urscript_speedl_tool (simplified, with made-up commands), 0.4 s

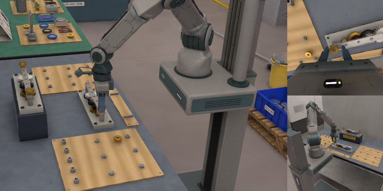R -127 790 1426, 0 100 1, -18 -1 98, 42. Base. Camera 870, 2 46 89, 100 -5 0

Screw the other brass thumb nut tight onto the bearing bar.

speedl(in_tool([-0.016, -0.043, -0.046, 0.00, 0.01, -0.81]), a=5)
rq_move(158)
set_base([0.000, 0.000, 0.002])
